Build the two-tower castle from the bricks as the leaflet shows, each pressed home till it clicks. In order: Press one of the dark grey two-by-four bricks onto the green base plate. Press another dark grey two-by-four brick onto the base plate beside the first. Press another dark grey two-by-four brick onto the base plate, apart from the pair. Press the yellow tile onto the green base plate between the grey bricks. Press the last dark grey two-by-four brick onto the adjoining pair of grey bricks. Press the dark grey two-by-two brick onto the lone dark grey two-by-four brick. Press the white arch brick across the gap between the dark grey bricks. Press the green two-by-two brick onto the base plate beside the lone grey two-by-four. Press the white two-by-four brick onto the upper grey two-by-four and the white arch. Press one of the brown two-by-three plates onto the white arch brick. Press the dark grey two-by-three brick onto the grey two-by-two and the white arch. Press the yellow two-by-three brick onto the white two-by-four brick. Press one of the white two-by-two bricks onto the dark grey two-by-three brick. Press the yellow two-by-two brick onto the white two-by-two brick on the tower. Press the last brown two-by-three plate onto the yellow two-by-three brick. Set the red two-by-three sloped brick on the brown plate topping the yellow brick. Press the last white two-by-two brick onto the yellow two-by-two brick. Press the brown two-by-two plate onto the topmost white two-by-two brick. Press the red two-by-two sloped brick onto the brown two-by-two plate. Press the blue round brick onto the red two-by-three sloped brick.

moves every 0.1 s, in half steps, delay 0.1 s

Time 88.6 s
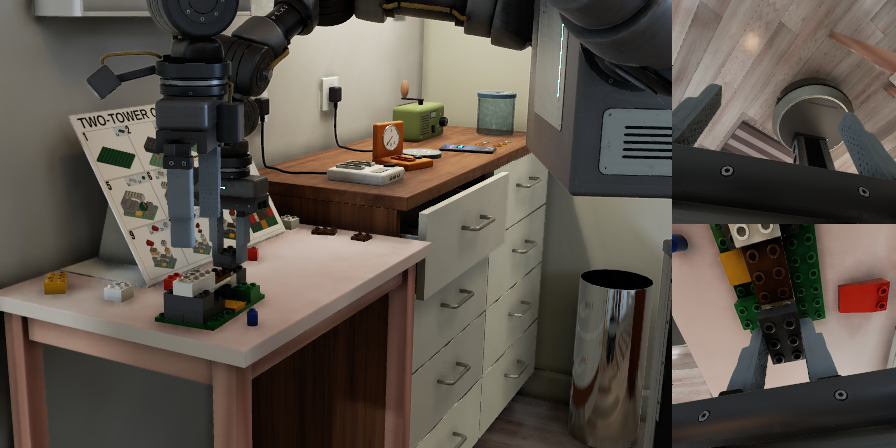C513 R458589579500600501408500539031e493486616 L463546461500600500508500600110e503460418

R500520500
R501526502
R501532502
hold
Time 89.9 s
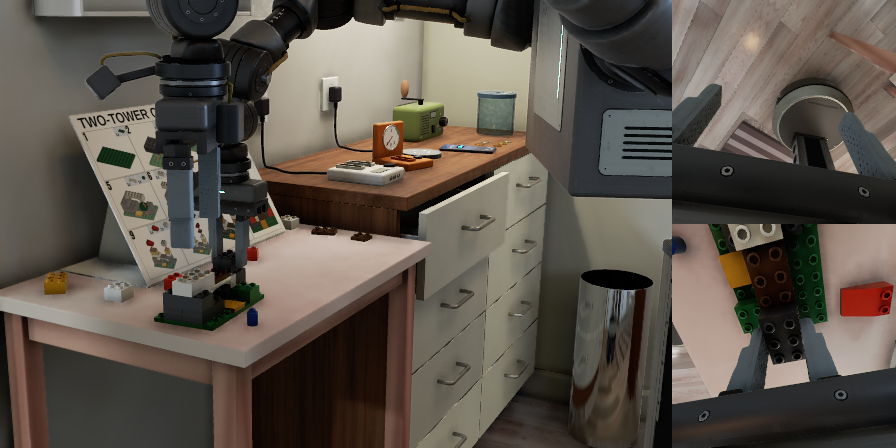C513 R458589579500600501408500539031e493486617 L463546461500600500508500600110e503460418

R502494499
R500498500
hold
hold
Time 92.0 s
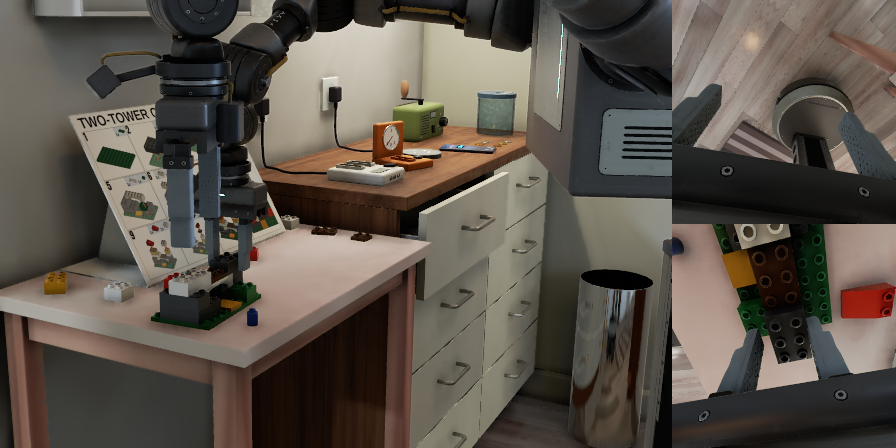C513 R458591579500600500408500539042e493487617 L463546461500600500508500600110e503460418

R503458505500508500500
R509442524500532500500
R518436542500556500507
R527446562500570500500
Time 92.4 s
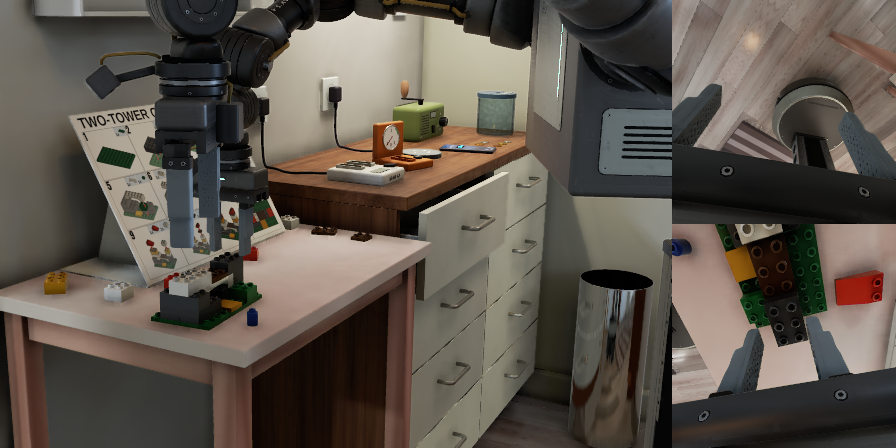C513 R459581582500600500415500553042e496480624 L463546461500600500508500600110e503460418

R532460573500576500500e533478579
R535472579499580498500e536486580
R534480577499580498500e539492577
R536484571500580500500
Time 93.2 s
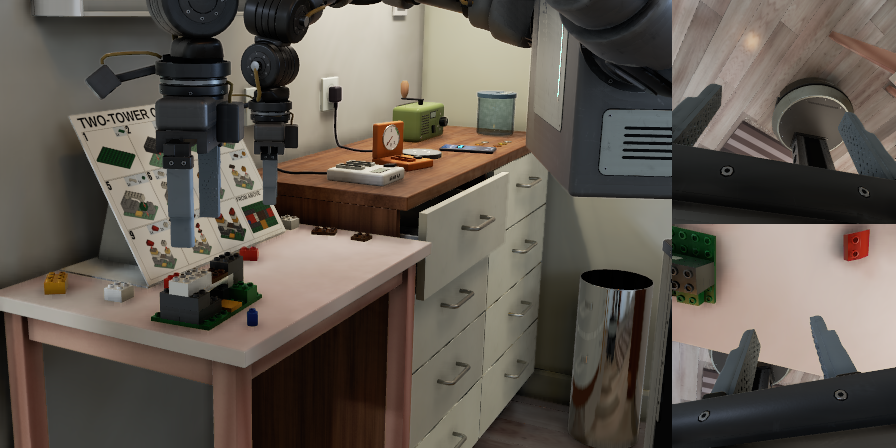C513 R474570611499600500513500599049e513478656 L463546461500600500508500600110e503460418

R548486559500578500500e550498554
R550486558502578499500e554478549
R552486557501580497500e555480545
R556484558499580498500e564492551
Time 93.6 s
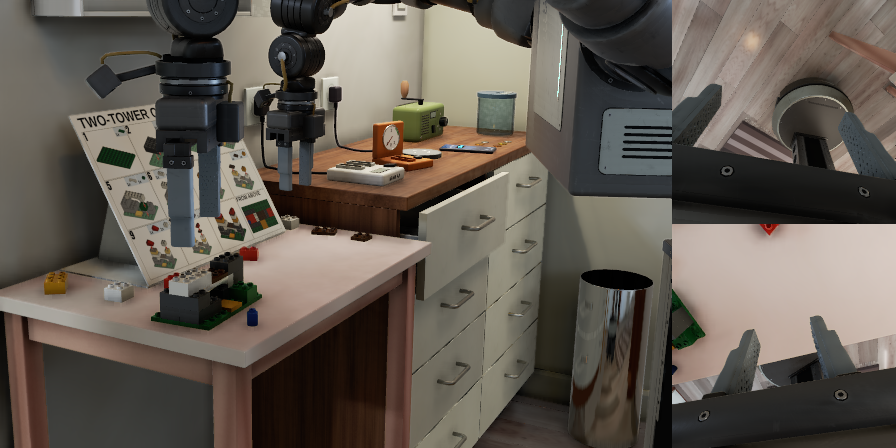C513 R484567624500600500565500576049e525475667 L463546461500600500508500600110e503460418

R558484557500578500500e570500553
R561484559500578500500
R564484560499578498500
R561486555499572498500e575502542
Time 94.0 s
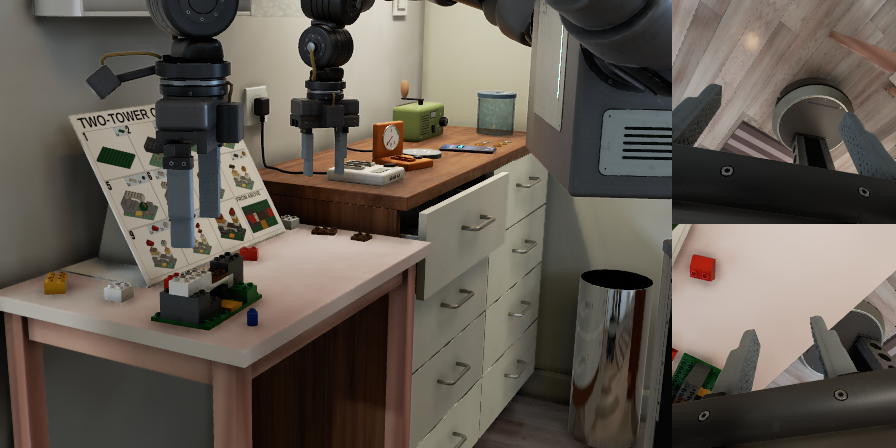C513 R497563637499600499596501528049e541477679 L463546461500600500508500600110e503460418

R556486549502562499500e568494532
R545488539502546499500e555498523
R533492528499532498500
R516496515499518498500
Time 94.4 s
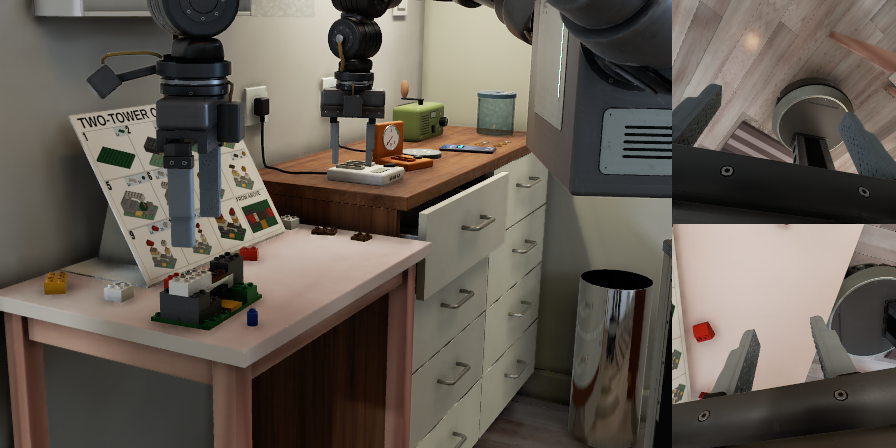C513 R508561646499600500599501487049e554477684 L463546461500600500508500600110e503460418

hold
R500500500
hold
hold
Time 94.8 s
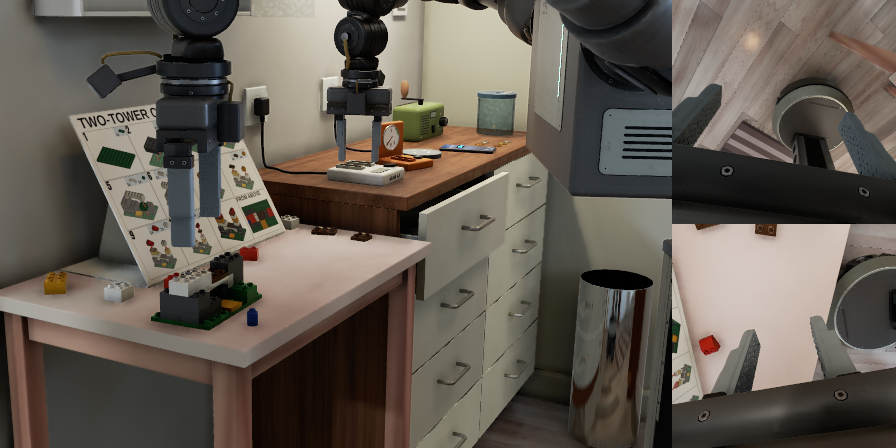C513 R509561647500600499598500482049e554477685 L463546461500600500508500600110e503460418

B500500494
B500500485
B500500473
L499500503 B500500462
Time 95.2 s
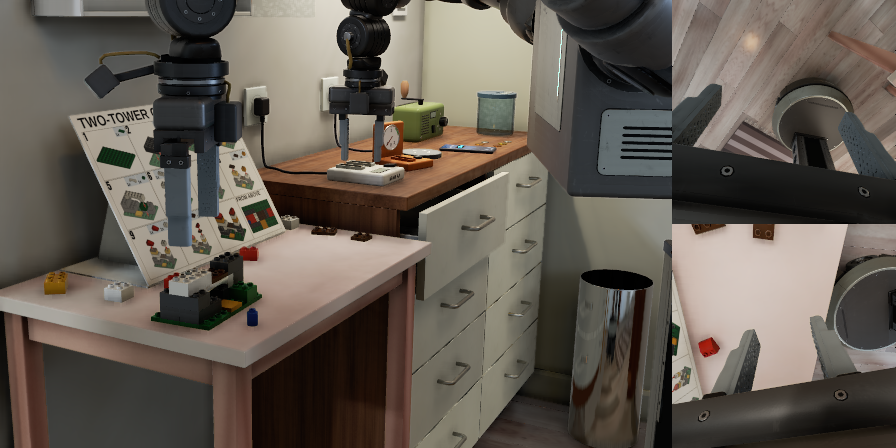C513 R512560650500600500598500480049e560477686 L461546465500600500510500599110e499460422

R504500503 L500498504 B500500452
B500500443
B500500436
L501500502 B500500429
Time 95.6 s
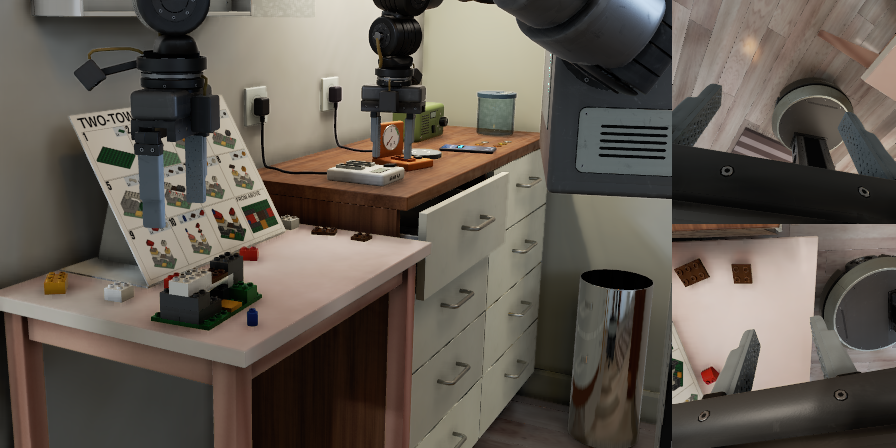C513 R531560661500600499594500466049e586477690 L453546486500600500525500597110e483460439

R503500501 B500500425
B500500422
L500500500 B500500418
B500500419
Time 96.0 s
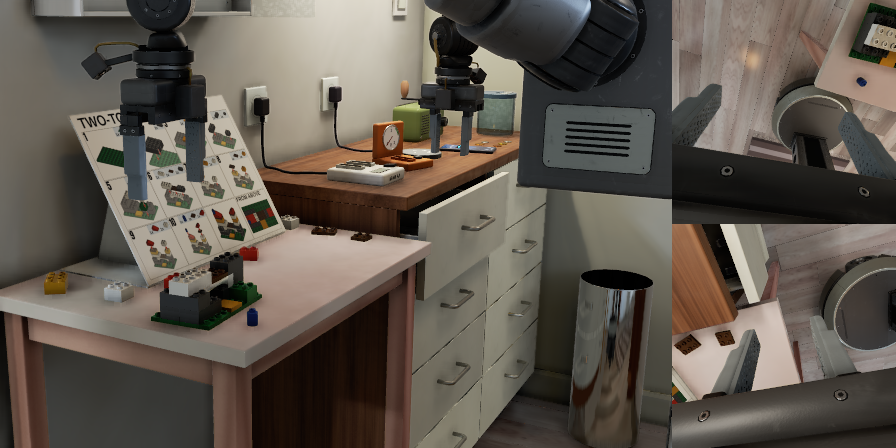C513 R562560673500600499584500445049e623477689 L446546520500600500546500589110e465460468

B500500420
B500500422
B500500426
B500500431
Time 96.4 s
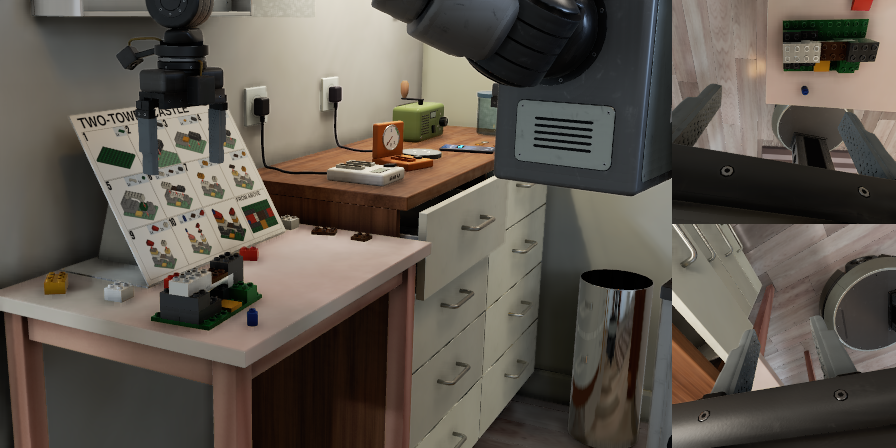C513 R596560677500600499569500428049e659477679 L448546555500600500565500576110e454460501

R500500500 B500500440
B500500448
L498500496 B501500457
R497500499 B501500467
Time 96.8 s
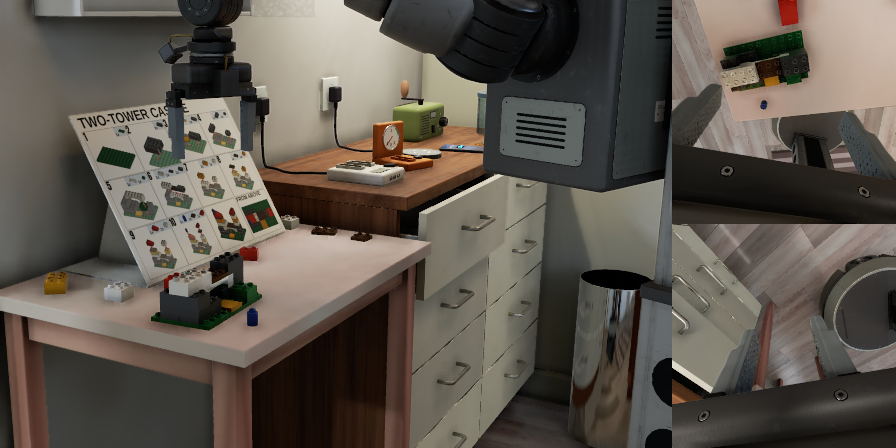C513 R623561675499600500554500416049e681477667 L455546582500600500578500562110e451460524

R496500500 B500500478
L498500496 B500500490
R497498499 L497500495 B503500502
B510500517
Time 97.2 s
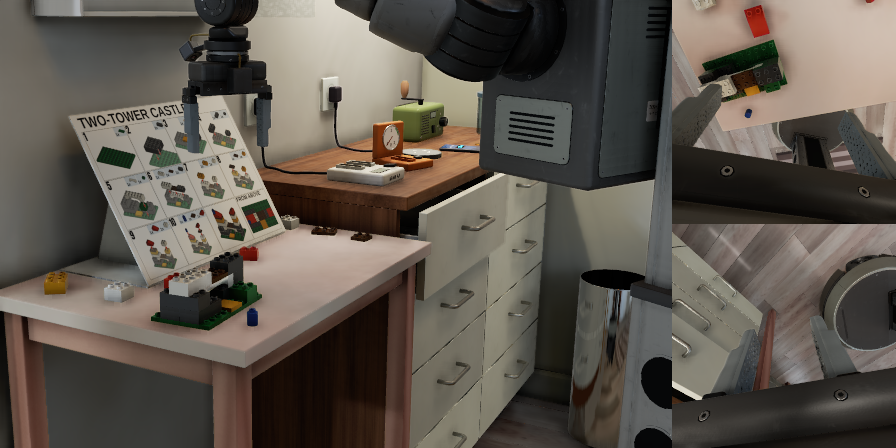C513 R629561674499600500551500414049e686477665 L457546588500600500581500559110e450460529

B518501532
R493502503 L495504503 B527501546
B534502555
R494500501 L496502500 B540502564
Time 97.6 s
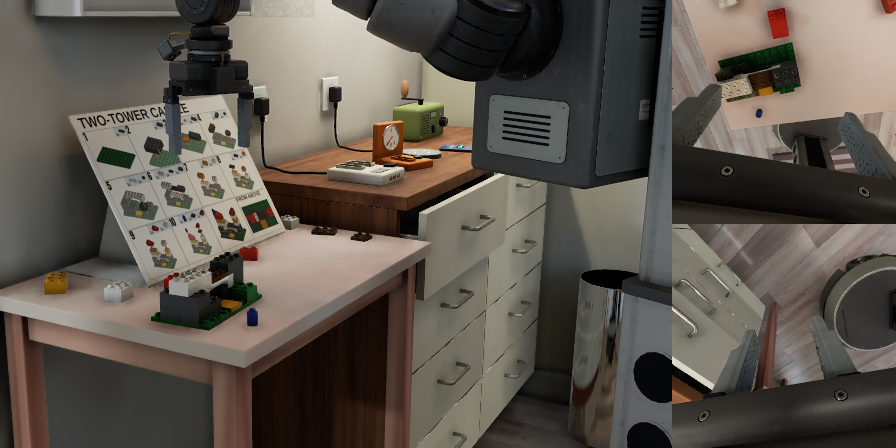C513 R608561683499600500559500420049e661477683 L447546579500600500574500567110e445460519

B544503570
L498500496 B546503574
B546503575
B543503571
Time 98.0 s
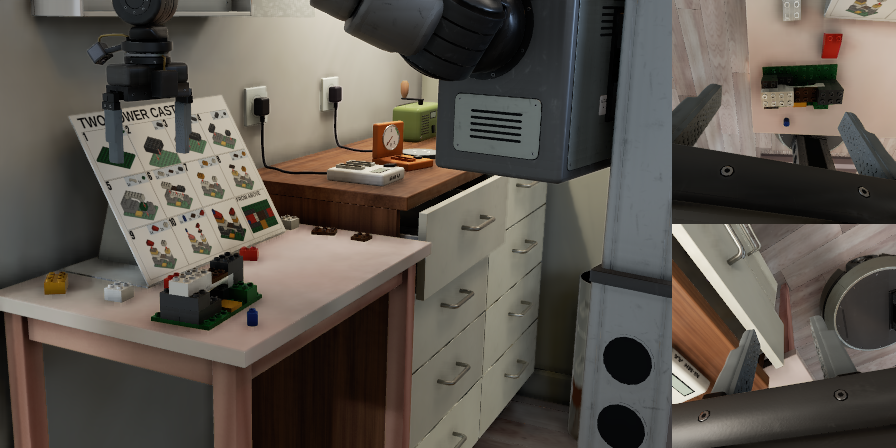C513 R562561696500600499575500434049e614477707 L427546560500600500558500581110e438460500

B540503565
B535502557
B528502544
B520501532
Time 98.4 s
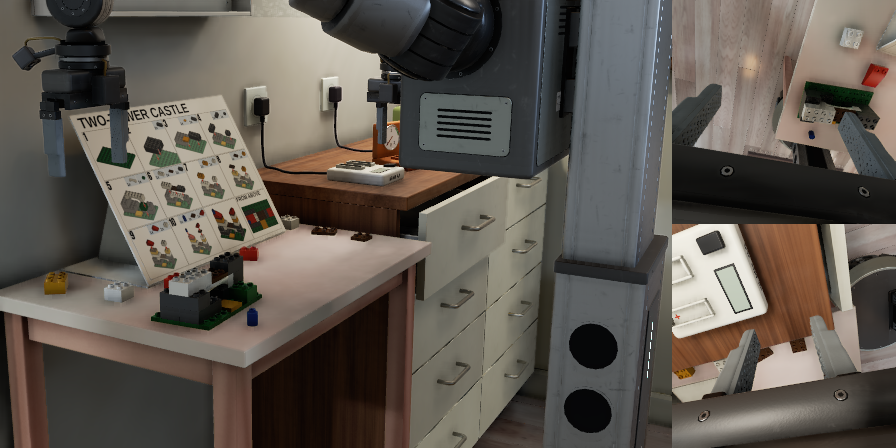C513 R522561699500600499586500449049e574477718 L413547540500600500542500591110e436460484

L505498502 B511501518
R507498501
L506496504
hold
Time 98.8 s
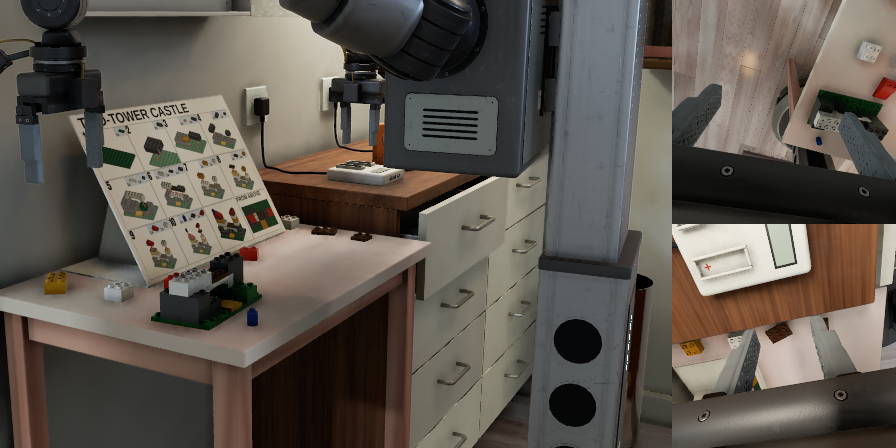C513 R513560699500600499588500453049e567477720 L411546536500600500539500592110e436460482

hold
R497500499
hold
hold
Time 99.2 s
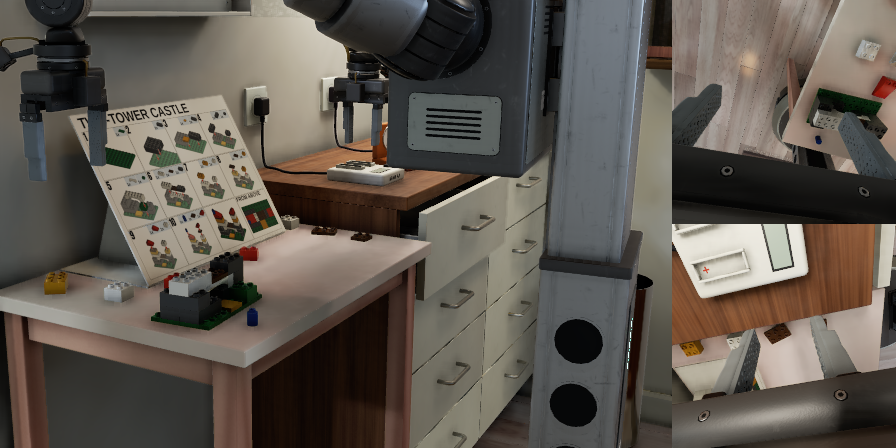C513 R512560698500600499588500453049e567477720 L411547536500600500538500592110e436460482

hold
hold
hold
L492512515500506500500 B500500500
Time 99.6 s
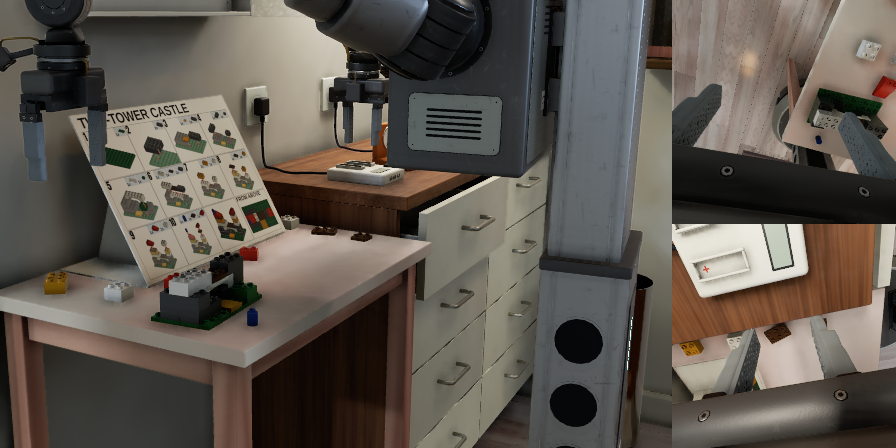C513 R512560698500600499588500453049e567477720 L411546536500600500538500592110e436460482

L485526534501514502500
L477540553502524504500
L470550567503532505460
L465558576503538505460
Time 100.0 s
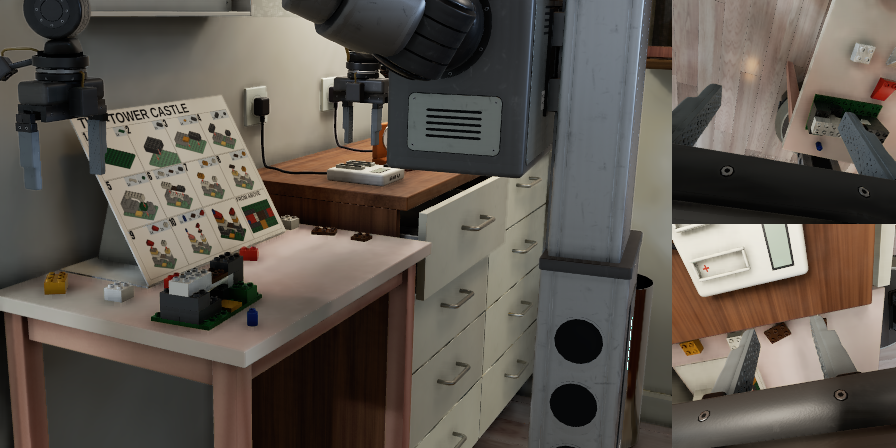C513 R512560698500600499588500453049e567477720 L407553544499600501550500587110e432464492

L464562583504542505460
L462564587505546506460e483538581
L462564587507548506460e488538583
L462564587507550506471e491546584
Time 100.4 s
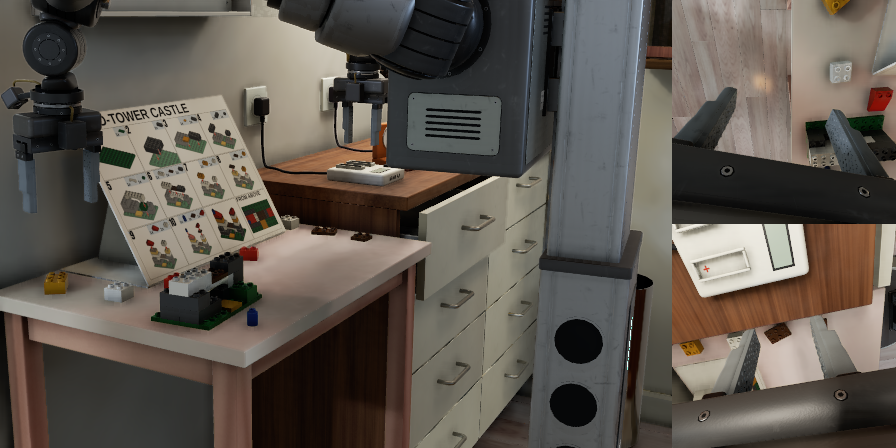C513 R512560698500600500588500453049e567477720 L400566561496600504574500567070e428472510

L462566587507550506500e492564577
L463568582507546506500e496572575
L466572578509544505500
L473570564506538504500
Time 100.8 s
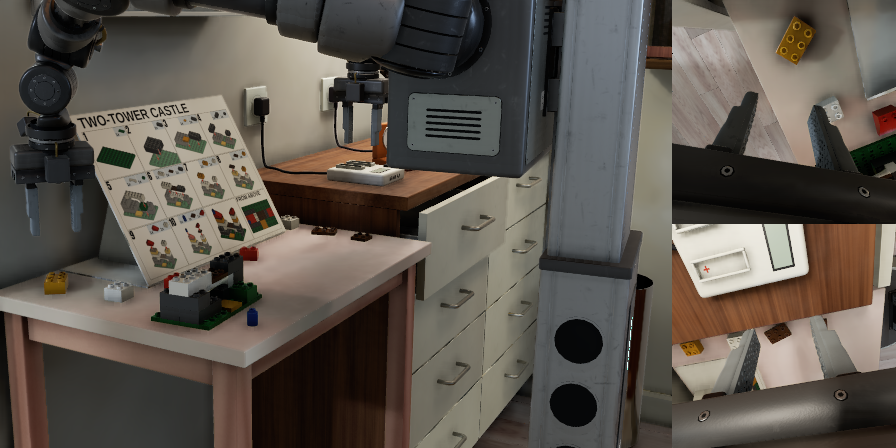C513 R512560698500600499588500453049e567477720 L392580579496599510593500538048e427486527

L480564547505530502500e508570554
L489550527504518503500e504554531
L494538512503510501500e506534517
L499520503
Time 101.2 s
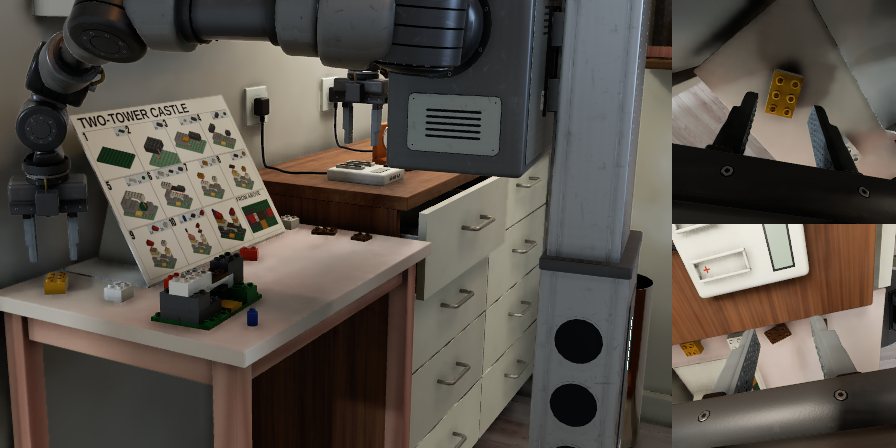C513 R512561699500600499588500453049e567477720 L388592588497599514598500520048e429497536

hold
hold
L500516500501500502500
L502532499
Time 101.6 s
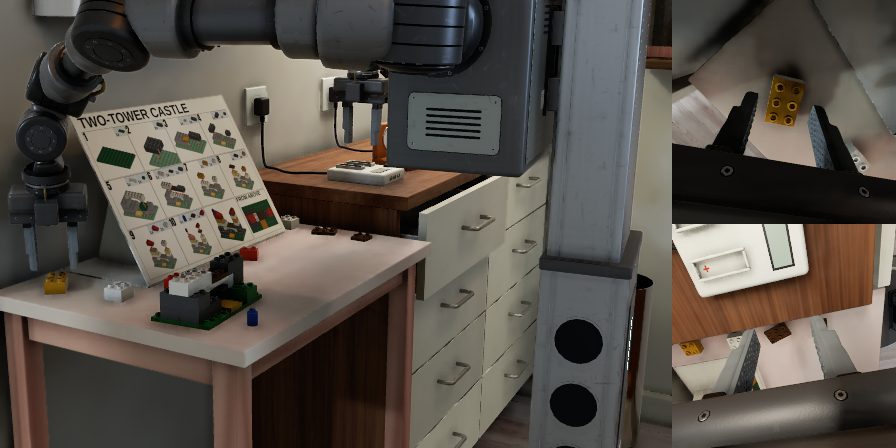C513 R512560698500600499588500453049e567477720 L388594588497599515598500518048e429499536

L502536499
L499528498500500500460e504528503
L501518497500500500460e500524500
L500508500500500500460
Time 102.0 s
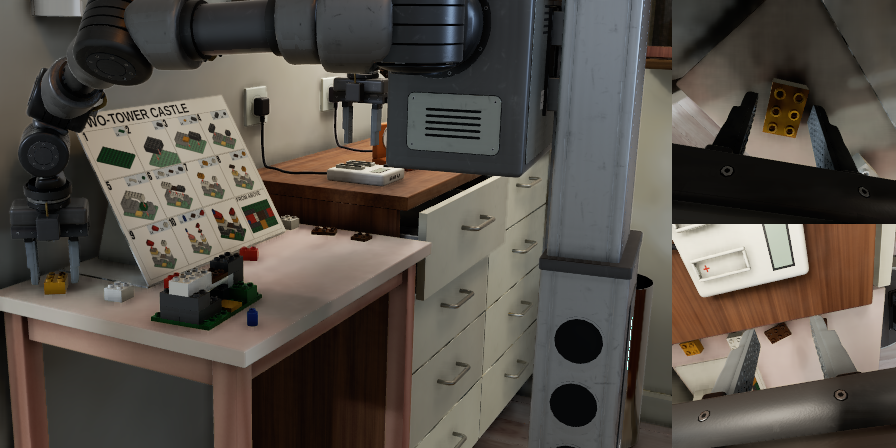C513 R512561698500600499588500453049e567477720 L388601588497599515598500518048e430505536

L500502500
L500502500500500500466
hold
hold
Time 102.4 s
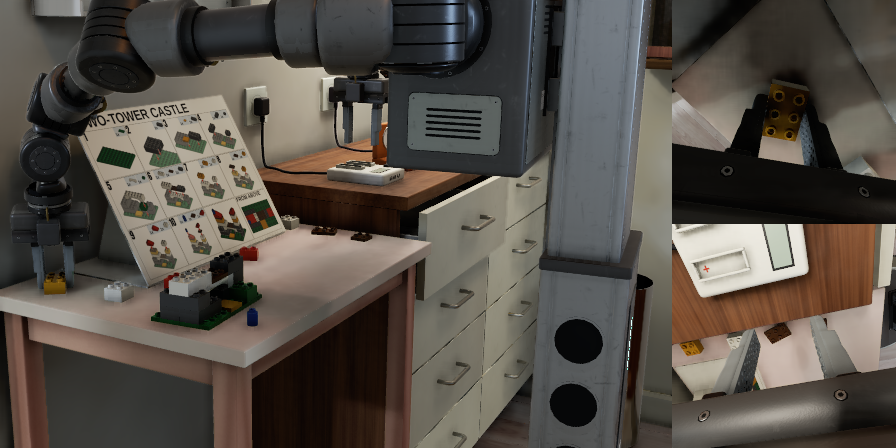C513 R512560698500600499588500453049e567477720 L388601588497599515598500518031e430505536

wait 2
L508484494
L521466488500504500500
L544458472500512500500
L572462457500518500500
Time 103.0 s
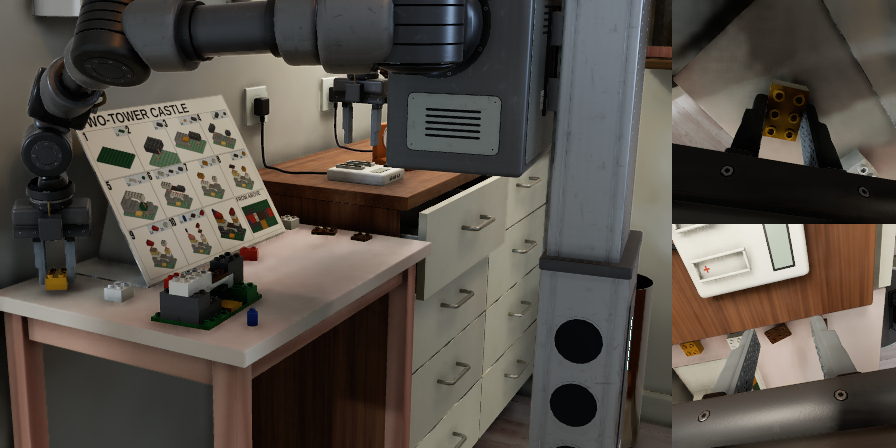C513 R512561698500600499588500453049e567477720 L391597586497599515599500516031e427499529

L591466446500524500500e485452408
L601466441499530498500e491452416
L604466440499532498500e496454418
L602466440499532498500
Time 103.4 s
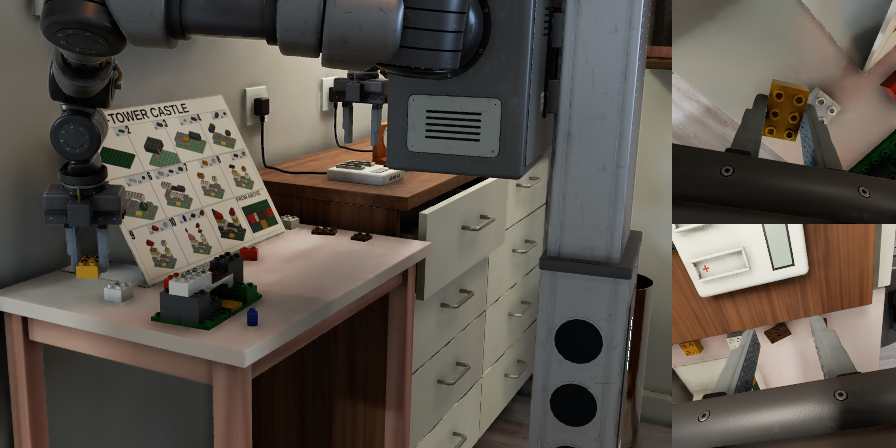C513 R512560698500600499588500453049e567477720 L410590575499599515600501498031e425489510

L603470438499532498500
L600468439499532498500
L595472444499530498500e507470450
L583474452499524498500
